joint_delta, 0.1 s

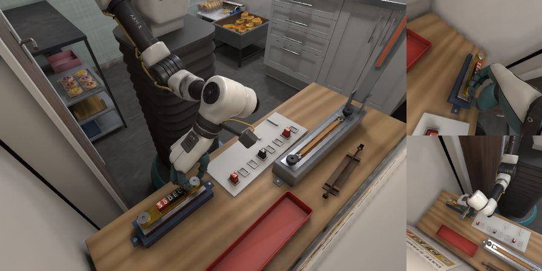R joints 35 -7 72 -45 -107 86, 520 -280 78, 0 0 -100, -9 -100 0, 22, tips 12 27 124, 24 64 125, 6 64 125, -10 43 56, -22 42 51. Torso joints 396. Base. Camera 786 -418 551, -57 38 -73, 62 78 -8

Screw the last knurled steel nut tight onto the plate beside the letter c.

R425503634534609254507t500497500i500503500m500504500r500500500l501499501
